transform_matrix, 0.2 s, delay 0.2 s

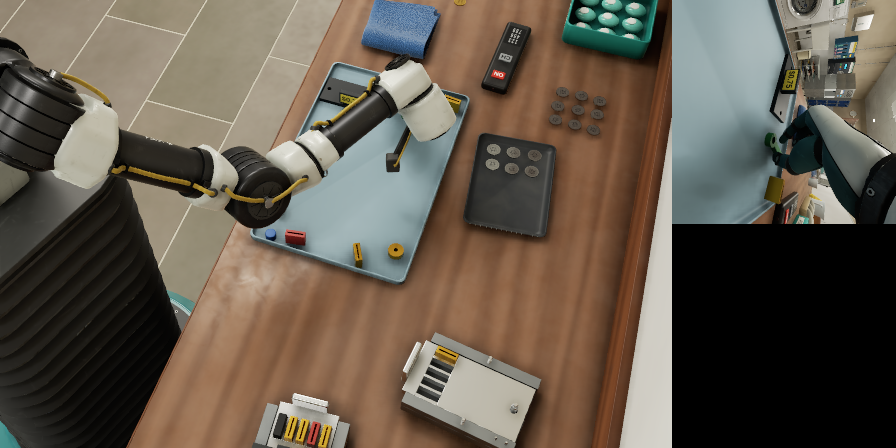R 627 -339 24, 67 -4 -74, 5 100 0, 7, tips 15 32 125, 15 63 126, 7 44 74, -10 40 66, -21 39 60. Base. Camera -268 -846 1192, 43 33 -84, 61 -79 0
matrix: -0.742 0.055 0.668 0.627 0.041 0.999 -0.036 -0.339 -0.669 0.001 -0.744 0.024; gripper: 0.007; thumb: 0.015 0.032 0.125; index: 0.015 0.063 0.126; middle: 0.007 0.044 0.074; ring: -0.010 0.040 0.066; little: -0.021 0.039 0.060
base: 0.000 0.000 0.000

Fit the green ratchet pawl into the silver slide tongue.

matrix: -0.744 0.055 0.666 0.627 0.040 0.998 -0.037 -0.339 -0.667 -0.001 -0.745 0.016; gripper: 0.000; thumb: 0.015 0.040 0.125; index: 0.015 0.055 0.126; middle: 0.007 0.043 0.074
